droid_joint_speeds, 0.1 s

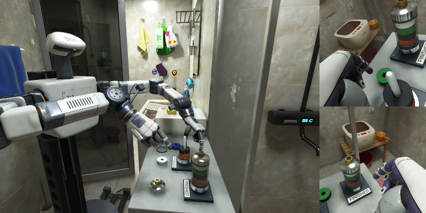R joints 96 38 -90 112 -130 72 -60, 603 -51 202, 26 51 -82, 89 -45 0, 54, tips 15 0 124, 15 93 126, 6 43 74, -10 41 65, -21 40 59. L joints 92 46 -101 87 88 -35 29, 666 156 93, 0 -31 -95, -94 32 -10, 48, tips 15 -4 125, 15 -90 126, 6 -44 74, -10 -40 66, -21 -39 60. Torso joints 650. Base. Camera 846 -537 482, -43 86 -27, 89 45 -1

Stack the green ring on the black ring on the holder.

[0.00, 0.01, 0.00, 0.00, 0.00, 0.00, 0.00, 0.44, 0.000, 0.000, 0.000, 0.000, 0.000, 0.000, 0.000, 0.000, 0.000, 0.000, 0.000, 0.000, 0.000, 0.000, 0.000, -0.21, -0.34, 0.37, -0.69, 0.83, -0.47, -1.54, 0.50, 0.000, 0.000, 0.000, 0.000, 0.000, 0.000, 0.000, 0.000, 0.000, 0.000, 0.000, 0.000, 0.000, 0.000, 0.000, 0.000, 0.000, 0.000, 0.00]
